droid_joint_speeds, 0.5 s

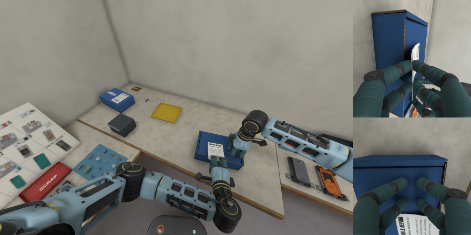R joints 61 63 -74 112 74 -85 -119, 430 -262 88, 1 0 -100, -97 23 -1, 12, tips 18 -14 131, 19 14 131, -19 14 131, -19 -14 131. L joints 42 -9 -101 93 -23 -97 -88, 374 -165 103, 90 -14 -41, 41 -6 91, 0, tips 19 6 130, 19 -6 130, -19 -5 130, -19 6 130. Torso joints 721. Base. Head 3 46. Camera 131 3 623, 70 4 -72, 5 -100 0

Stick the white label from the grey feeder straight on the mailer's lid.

[0.00, 0.00, 0.00, 0.00, 0.00, 0.00, 0.00, 0.86, 0.000, 0.000, 0.000, 0.000, 0.000, 0.000, 0.000, 0.000, 0.000, 0.000, 0.000, 0.000, 0.04, 0.00, 0.11, 0.07, 0.12, -0.03, -0.11, 1.00, 0.000, 0.000, 0.000, 0.000, 0.000, 0.000, 0.000, 0.000, 0.000, 0.000, 0.000, 0.000, 0.000, 0.000, 0.000, 0.000, 0.00, 0.00]
